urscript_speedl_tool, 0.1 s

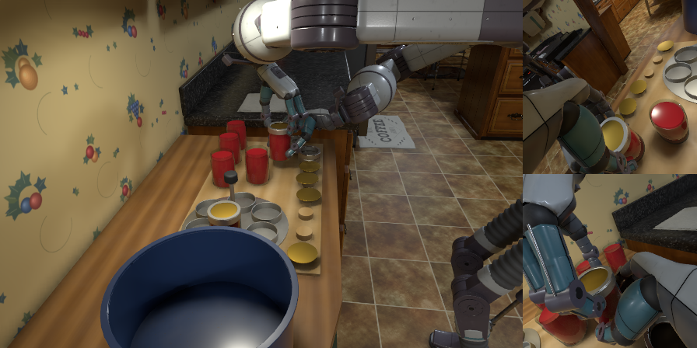R 42 484 994, -65 60 -47, -59 1 81, 58, tips 22 18 153, 29 97 155, 5 97 155. L 41 410 990, 1 100 1, -77 0 64, 64, tips 23 -12 153, 34 -96 154, 9 -97 155. Base. Camera 551, -2 50 87, 100 4 0

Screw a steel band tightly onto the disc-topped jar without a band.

speedl(in_tool([0.000, 0.000, 0.000, 0.00, 0.00, 0.00]), a=5) # right
rq_move(162) # right
set_thumb([0.000, 0.000, 0.000]) # right
set_index([0.000, 0.000, 0.000]) # right
set_middle([0.000, 0.000, 0.000]) # right
speedl(in_tool([-0.007, -0.002, -0.030, -0.01, -0.02, -1.78]), a=5) # left
rq_move(96) # left
set_thumb([-0.001, 0.034, 0.000]) # left
set_index([0.000, -0.045, 0.000]) # left
set_middle([0.000, -0.046, 0.001]) # left
set_base([0.000, 0.000, 0.00])
